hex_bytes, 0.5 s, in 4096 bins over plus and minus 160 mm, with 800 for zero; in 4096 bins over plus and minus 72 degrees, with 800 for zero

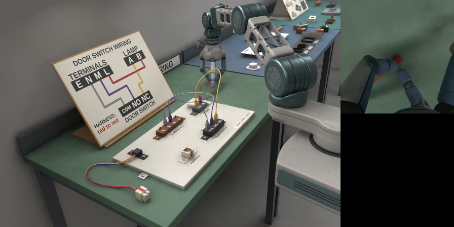R 150 575 1393, -1 100 0, 99 0 -13, 7, tips 0 -12 157, 124 0 138, 0 13 158, -124 0 138. Base. Camera 601, -4 47 88, 100 8 0

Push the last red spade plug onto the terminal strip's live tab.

7FB789837800800800F1D800800800800800800800800800800800800800800800
